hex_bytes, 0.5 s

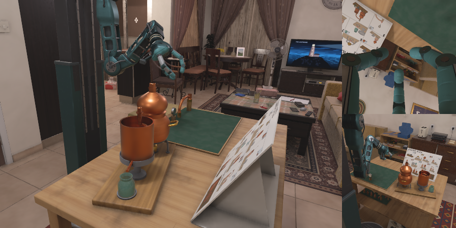R 25 158 981, 57 77 -29, 43 2 90, 42, tips 0 -29 153, 25 15 153, -25 15 153. Base. Camera 453, 1 33 94, 100 -4 0

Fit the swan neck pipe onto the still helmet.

8017FE7FB800800800B80800800800800800800800800800317800802
